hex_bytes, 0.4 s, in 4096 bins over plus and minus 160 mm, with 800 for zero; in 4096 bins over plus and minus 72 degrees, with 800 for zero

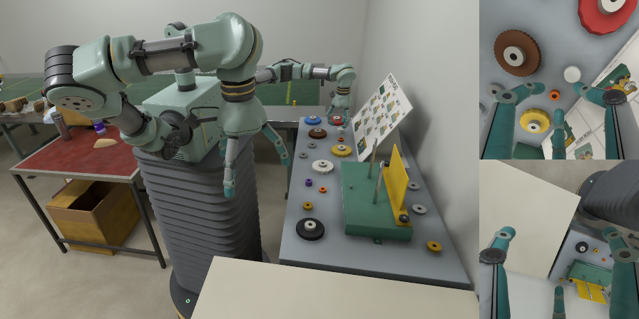R -19 332 489, 0 100 0, 39 0 92, 142, tips 0 -82 147, 71 41 147, -71 41 147. L 424 660 1277, -1 100 -1, 68 2 73, 52, tips 0 34 147, 29 -17 146, -29 -17 146. Base. Camera 736, -5 54 84, 100 10 0

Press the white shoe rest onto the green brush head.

7FC80580180080080000080080080080080080080080080084B91986D7F67FF803A29800800800800800800800800800800800800
